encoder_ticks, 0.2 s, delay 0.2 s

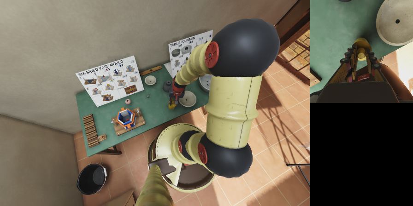R joints 10 -9 45 121 0 22 10, 360 -57 99, 1 0 -100, -35 -94 0, 21. Torso joints 255. Camera 33 175 904, 40 -11 -91, -26 -97 0
2163,1950,2560,3423,2053,2302,2164,21,255

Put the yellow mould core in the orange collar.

2161,1932,2543,3432,2053,2328,2166,10,255
